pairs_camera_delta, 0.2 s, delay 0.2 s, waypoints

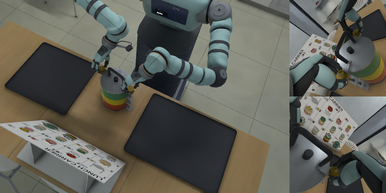R -185 -125 1139, -8 49 87, -76 53 -37, 25, tips 11 22 104, 21 59 106, 5 60 105. L -56 -34 1099, -8 49 87, 93 -27 24, 25, tips 15 -22 104, 20 -59 106, 4 -58 105. Base. Camera 1125, 8 -49 -87

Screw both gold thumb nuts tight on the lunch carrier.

R: position x=-1 y=-1 z=+1 rotation rx=+4.0 ry=-22.6 rz=-39.5 grip=+1 thumb thumb_x=+0 thumb_y=+0 thumb_z=+0 index index_x=+0 index_y=+0 index_z=+0 middle middle_x=+0 middle_y=+0 middle_z=+0 | L: position x=-2 y=-1 z=+0 rotation rx=+3.9 ry=-23.9 rz=-42.4 grip=+1 thumb thumb_x=-1 thumb_y=+1 thumb_z=+0 index index_x=+0 index_y=+0 index_z=+0 middle middle_x=+0 middle_y=+0 middle_z=+0 | base forward=+0 left=+0 turn_left=+0.0
